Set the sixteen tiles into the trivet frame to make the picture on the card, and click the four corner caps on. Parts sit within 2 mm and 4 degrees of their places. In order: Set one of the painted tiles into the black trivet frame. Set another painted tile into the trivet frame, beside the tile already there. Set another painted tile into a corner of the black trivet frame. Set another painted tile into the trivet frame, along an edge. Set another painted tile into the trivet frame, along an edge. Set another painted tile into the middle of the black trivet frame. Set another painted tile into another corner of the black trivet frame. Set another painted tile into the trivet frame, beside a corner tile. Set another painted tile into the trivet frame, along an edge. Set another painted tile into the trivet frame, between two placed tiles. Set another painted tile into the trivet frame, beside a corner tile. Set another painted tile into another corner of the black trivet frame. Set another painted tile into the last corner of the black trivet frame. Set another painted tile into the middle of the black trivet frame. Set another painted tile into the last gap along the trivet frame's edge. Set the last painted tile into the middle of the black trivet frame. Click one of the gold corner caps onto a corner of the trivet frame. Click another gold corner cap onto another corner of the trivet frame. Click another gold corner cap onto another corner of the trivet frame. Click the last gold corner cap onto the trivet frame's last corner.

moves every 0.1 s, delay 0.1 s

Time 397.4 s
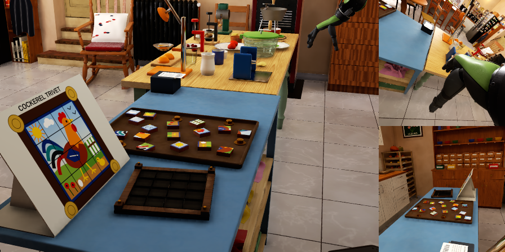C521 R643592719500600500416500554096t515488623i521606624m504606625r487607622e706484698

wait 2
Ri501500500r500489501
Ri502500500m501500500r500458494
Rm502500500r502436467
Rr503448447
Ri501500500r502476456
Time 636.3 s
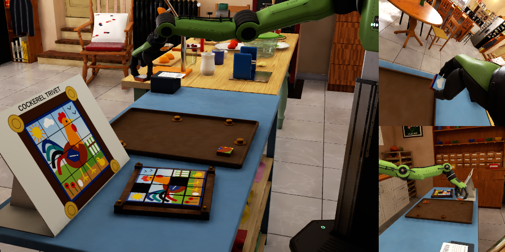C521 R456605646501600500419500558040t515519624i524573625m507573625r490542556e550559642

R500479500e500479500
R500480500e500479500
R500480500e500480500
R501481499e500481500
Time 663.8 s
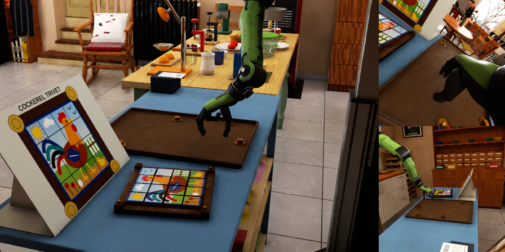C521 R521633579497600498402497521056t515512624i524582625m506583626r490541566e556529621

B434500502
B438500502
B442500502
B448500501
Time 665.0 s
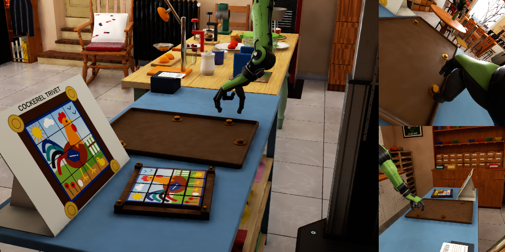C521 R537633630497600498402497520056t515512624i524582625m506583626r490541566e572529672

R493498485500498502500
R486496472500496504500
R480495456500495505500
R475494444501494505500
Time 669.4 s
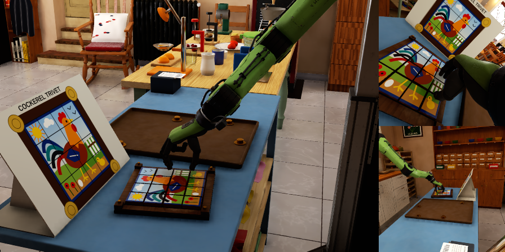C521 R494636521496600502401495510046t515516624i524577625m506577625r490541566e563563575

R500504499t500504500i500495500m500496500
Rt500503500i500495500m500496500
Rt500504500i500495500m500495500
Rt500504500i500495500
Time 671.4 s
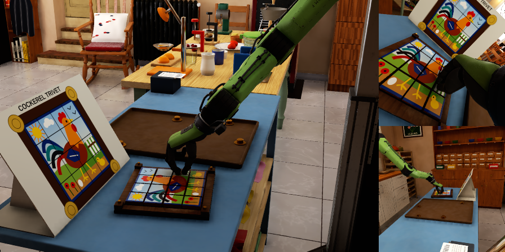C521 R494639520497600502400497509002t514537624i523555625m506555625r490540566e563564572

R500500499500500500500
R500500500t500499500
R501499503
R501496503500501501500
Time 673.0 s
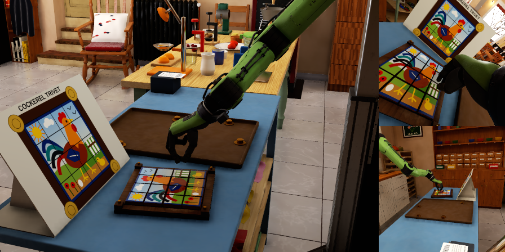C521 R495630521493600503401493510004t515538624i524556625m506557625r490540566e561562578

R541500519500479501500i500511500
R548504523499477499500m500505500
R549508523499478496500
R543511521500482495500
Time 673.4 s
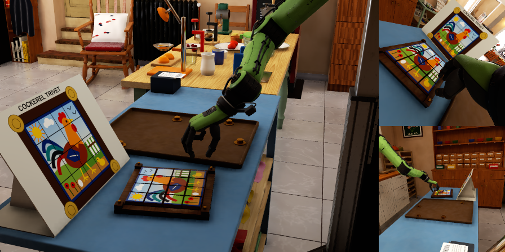C521 R510630528490600501402491482032t515524624i524570625m506570625r490540567e562557598

R533511517500488495500
R519508510500494496500
R508504504
hold
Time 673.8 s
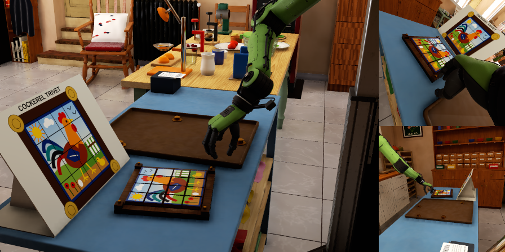C521 R524633535496600499407496464033t515523624i524571625m506571625r490540567e564551609

hold
R500500500500500500500 B500500499
R500500500 B497500492
B493500479
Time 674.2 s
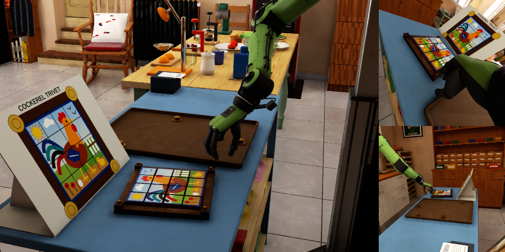C521 R524633536497600499407496464033t515523624i524571625m506571625r490540567e564551609

R500500502 B488500464
B483501451
B479501440
R501499502 B476501432
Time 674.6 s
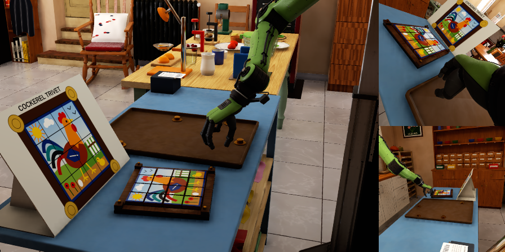C521 R523634557497600500403497475033t515523624i524571625m506571625r490540567e569551623

B475502427
B474502424
R500499501 B475502428
B476502433
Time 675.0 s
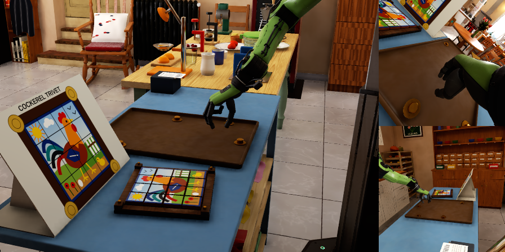C521 R527633598497600500400497496033t515523624i524571625m506571625r490540567e586551651

R500500499 B479501440
B482501451
B487501464
R499500498 B492500478
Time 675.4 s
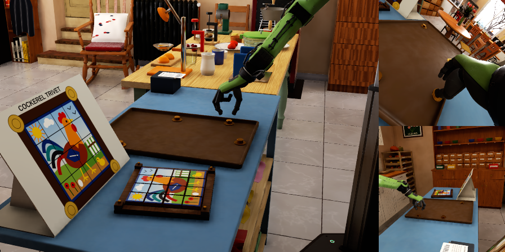C521 R536633628497600501401497513033t515523624i524571625m506571625r490540567e604551672

hold
R499500497
hold
R500500499
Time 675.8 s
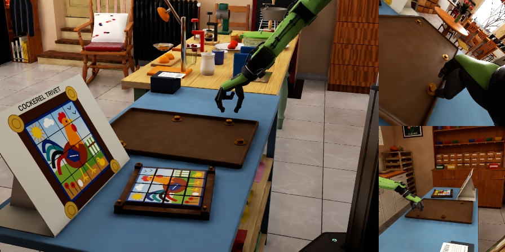C521 R537633632497600501401497515033t515523624i524571625m506571625r490540567e608551676

hold
hold
hold
hold
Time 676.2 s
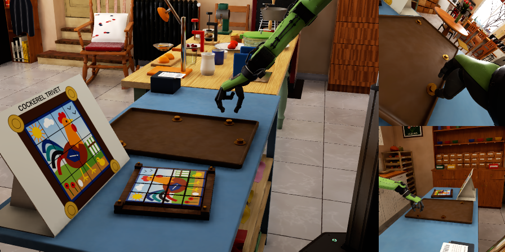C521 R537633632497600501401497515033t515523624i524571625m506571625r490540567e608551676

R500508499500501499500
R500516499
R500520500500500498500
R500518500500500498500
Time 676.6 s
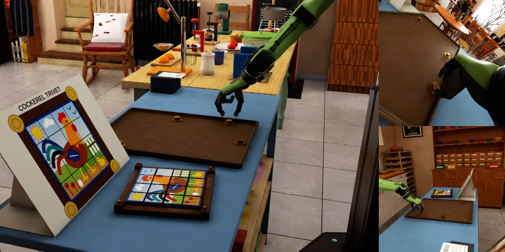C521 R537638631498600501401498516033t515523624i524571625m506571625r490540567e610554674

R500515500
R500510500499499499500
R500506500
R500502500500500500500
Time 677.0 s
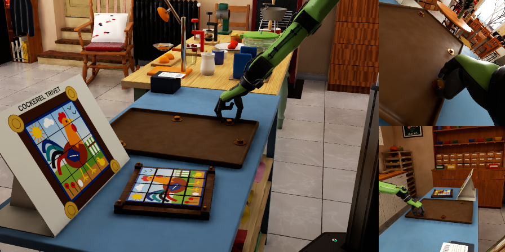C521 R537644631500600500401500515033t515523624i524571625m506571625r490540567e611559670

hold
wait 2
R500499500
Rt500504500i500495500m500495500
R500499500
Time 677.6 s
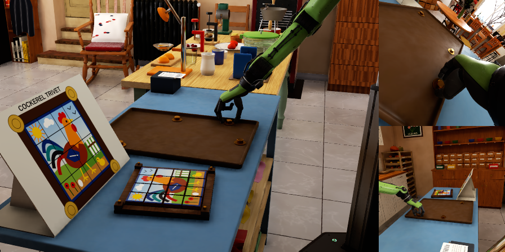C521 R537644631500600500401500515033t515523624i524571625m506571625r490540567e611559670

Rt500504500i500495500m500495500
Rt500503500i500495500m500495500
Rt500503500i500495500m500495500
Rt500503500i500495500m500495500
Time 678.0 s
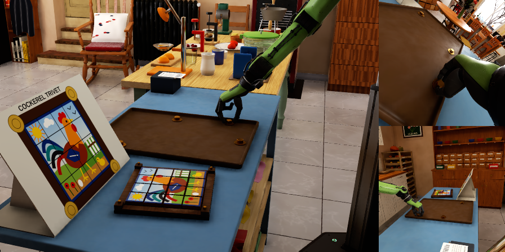C521 R537644631500600500401500515022t515528624i524564625m506564625r490540567e611559670

Rt500503500i500495500m500495500
Rt500501500i500495500m500495500
Rt500502499i500499499m500499499
R500499500t501507498i499498498m500498498r500500498
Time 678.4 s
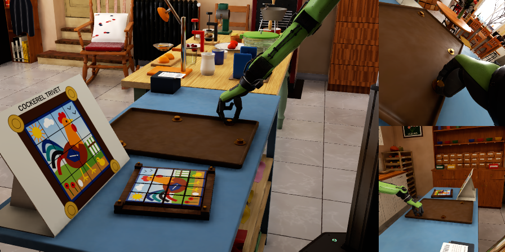C521 R537644631500600500401500515017t515528624i524560626m506560626r490540567e611559670

Rt501513497i499497498m500497498r500500497
Ri499495499m500495498
Rr500500497
Ri499493498r500500497
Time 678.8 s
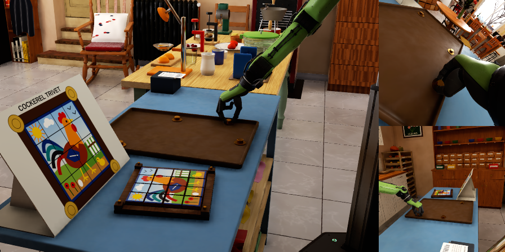C521 R537643632500600500401500515015t515531624i524561625m506561625r490540564e611559670

R500489500500500501500m499494498
R501470500501500503500r500500497
R499465491500499503500
R496478476499496503500
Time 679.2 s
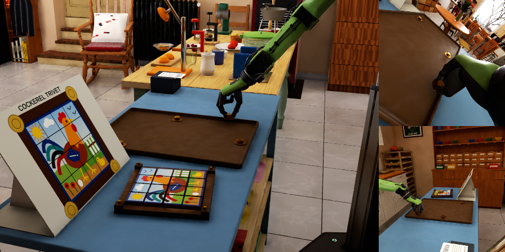C521 R537635631497600501401497515014t515530624i524560625m506560625r490540560e610555673

R492491459499492502500t501511497r500501497
R489494443499489501500
R488495435499488501500
R488496433499488501500r500501499
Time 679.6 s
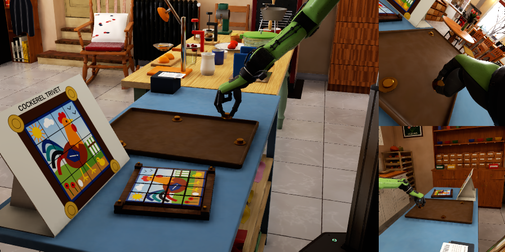C521 R533631612495600499400495503014t515530624i524560625m506560625r490541557e609560667

R489497434499487500500
R489498433500487500500
R490500433501486499500
R491503432502485498500r499501499
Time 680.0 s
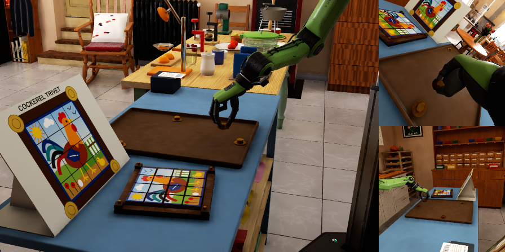C521 R528630588495600497401495487014t515530624i524560625m506560625r490542556e608573644

R494504438502486498500
R497503448502487498500
R500502466502491499500
R501501485
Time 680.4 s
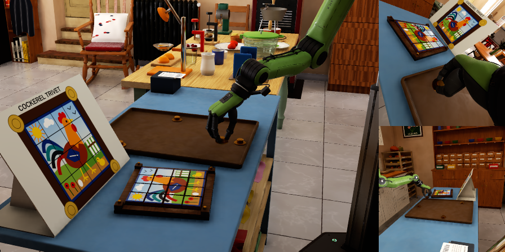C521 R525632560499600501406499465014t515530624i524560625m506560625r489543556e604577620

R501500497500499500500
hold
hold
B504500503
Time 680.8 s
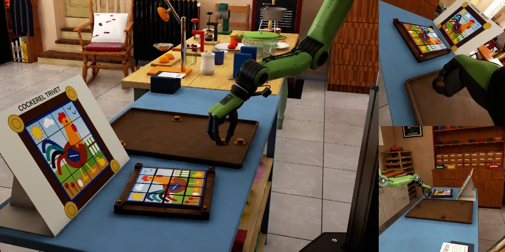C521 R526632558499600501407500463014t515530624i524560625m506560625r489543555e603577616

B517500512
B532501523
B542501532
R497503495 B542501531
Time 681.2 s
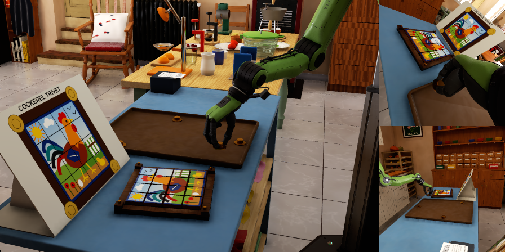C521 R522631546499600500409499459014t515530624i524560625m506560625r489543555e598577609

B533501524
B517500513
R504496506
hold
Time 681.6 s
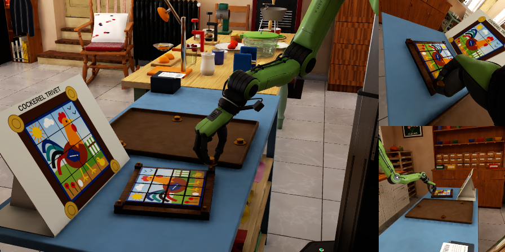C521 R516632527499600501411500454014t515530624i524560625m506560625r489543555e588577594

hold
hold
hold
R500500499
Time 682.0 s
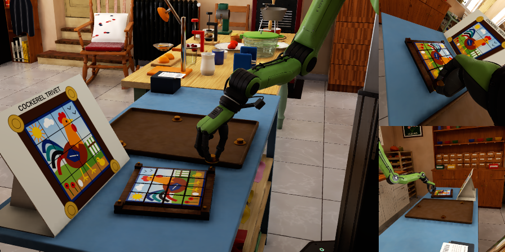C521 R516632529499600501411500454014t515530624i524560625m506560625r489543555e588577595

hold
hold
hold
hold
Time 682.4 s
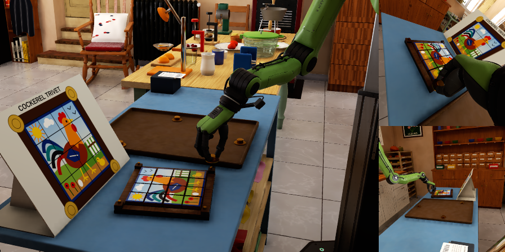C521 R516632529499600501411499454014t515530624i524560625m506560625r489543555e588577595

R500503499t500511497m501496498
R500506499
R500508499
R500509499500500500500
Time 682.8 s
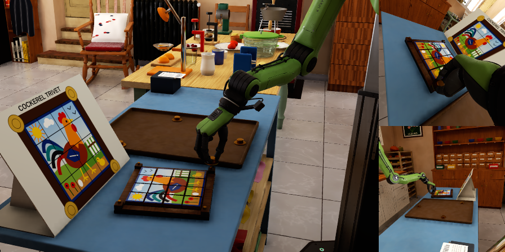C521 R516634529499600501411500454015t515530624i524560625m507560625r489543555e588577594

R500509499
R500508500500499500500
R500506500
R500504500
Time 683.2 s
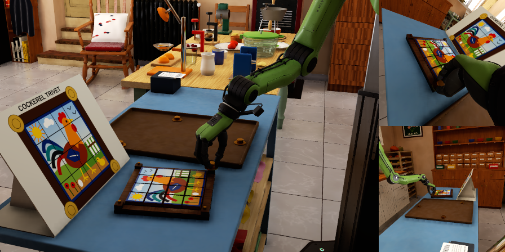C521 R516637529499600501412500453015t514530624i524560625m507561625r489543555e588577593

hold
hold
hold
R500503500
R500506500
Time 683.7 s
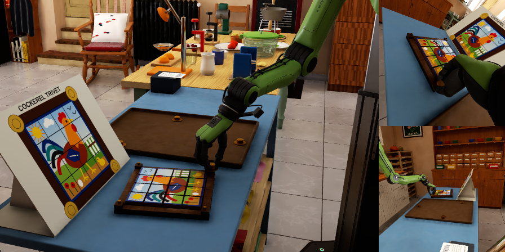C521 R516638529499600501412500453015t514530624i524560625m507561625r489543555e588577593

R500507500
R500509501t502511497
R500509501
R500508501
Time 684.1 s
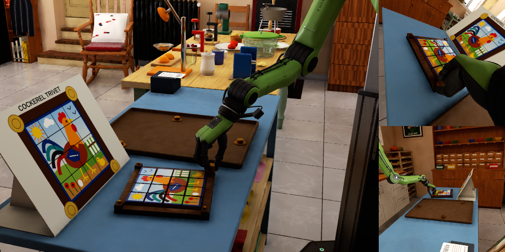C521 R516639528499600500412499453015t514530624i524559625m507560625r489543555e588577592

R500505501
R500501501
R500499501t503512497i499496499
R500497501
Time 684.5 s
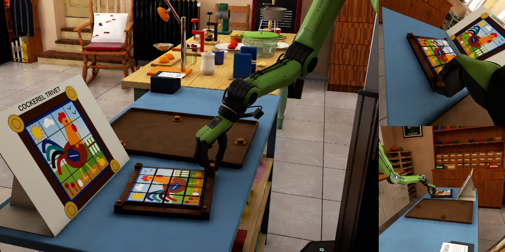C521 R516639528499600500412499453015t514530624i524559625m507560625r489543555e588577592

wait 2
R500498500
hold
Rt502509498m499496499
R500499500t501503499i500498499m500499499
Rt500499500i500501500m500501500
Rt500498500i500502500m501502500
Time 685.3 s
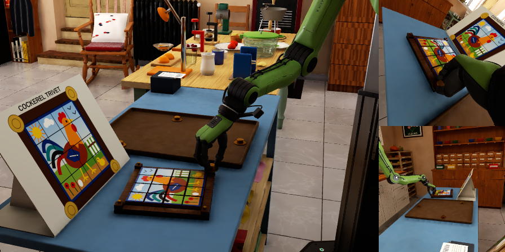C521 R516638529499600501412500453016t515530624i524560625m506561625r489543555e588577593

Rt500497500i500504500m500503500
R500499500t500496500i500504500m500504500
R500496500t500493500i500509500m500508500r500498504
R501485500t500496500m500507500r501497506
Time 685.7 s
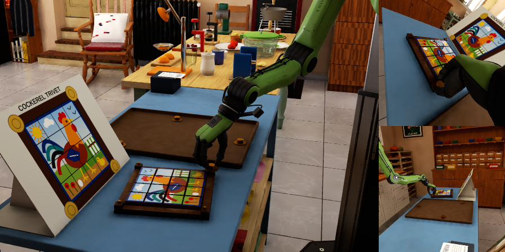C521 R516638529499600501412500453022t515527624i524564625m507564625r489543555e588577593

R502476503500501501500r501497507
R504479514499502502500r500499506
R509490528498503503500r500500504
R516497542497504503500r500500503
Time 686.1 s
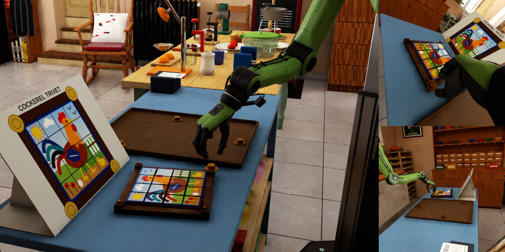C521 R517630532497600500411497455033t515523624i524571625m507571625r490540564e589578597

R521499550497504503500
R524500553498503502500r500500501
R526501552499502501500
R526503551
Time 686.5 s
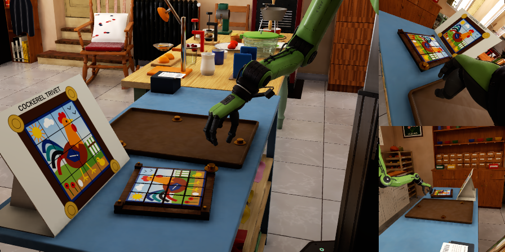C521 R526629553493600496409492460033t515523624i524571625m507571625r490540566e595576621

R525504551501501499500
R525506551502500497500
R525508550502500496500
R522508542502500496500
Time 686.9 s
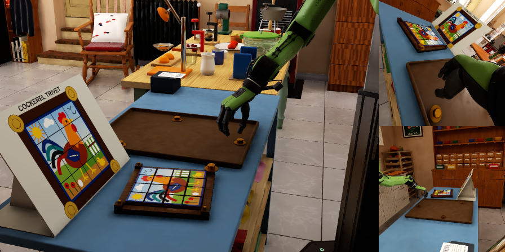C521 R537631575495600498408494460033t515523624i524571625m507571625r490540566e599565644

R517506532502500496500
R510504518
hold
hold
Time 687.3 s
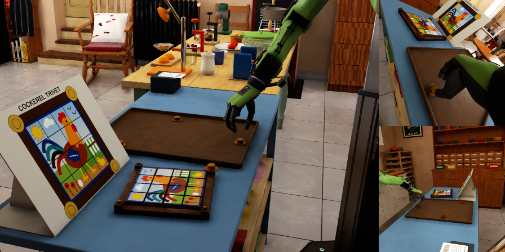C521 R542633586499600499408499460033t515523624i524571625m507571625r490540566e599555656

hold
R501508500
R500516500
R500520500501500499500
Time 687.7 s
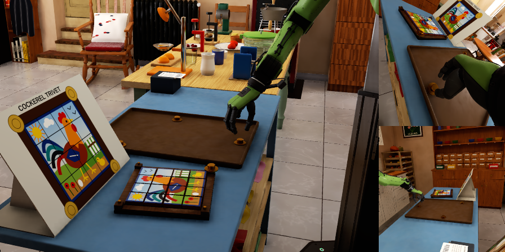C521 R543635586499600500408499460033t515523624i524571625m507571625r490540566e599556655

R500519499
R500515499
R499511499
R500506500
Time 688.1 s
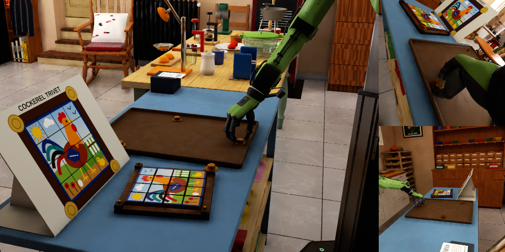C521 R543643586500600500408500460033t515523624i524571625m507571625r490540566e603561651

hold
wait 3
Rt500504500i499495500m500495500
hold
R500499500t500504500i500495500m500495500
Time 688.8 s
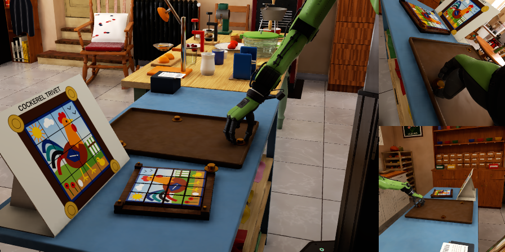C521 R543644586500600500408501460032t515523624i524570625m507570625r490540566e604562650

Rt500504500i500495500m500495500
Ri500495500m499500500
Rt500504500i500495500
Rt500504500i500495500
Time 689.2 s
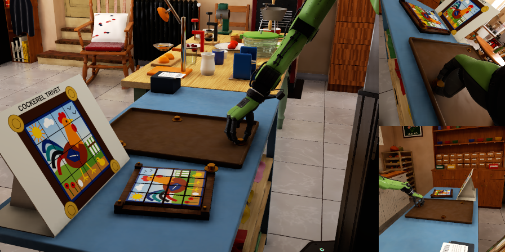C521 R543644586500600500408501460021t515528624i524563625m507564625r490540566e604562650

Rt500499500i500495500m500501500
Rt500502499i500498499m500498499
Rt501507498i499497498m500496498r500500498
Rt501510497m500495498r500500497
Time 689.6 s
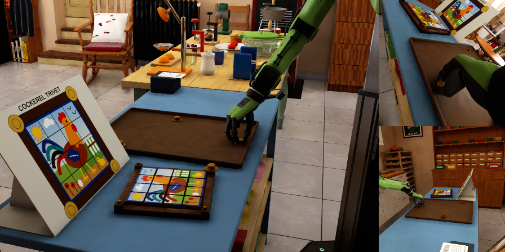C521 R543644586500600500408500460020t515528624i524560626m506566625r490540566e604562650

Rt501507498m500498499
Rt501503500m500500501r500500497
Rt501503499i499496499m500499500r500500497
R500489500t501505499i499495499m500498500
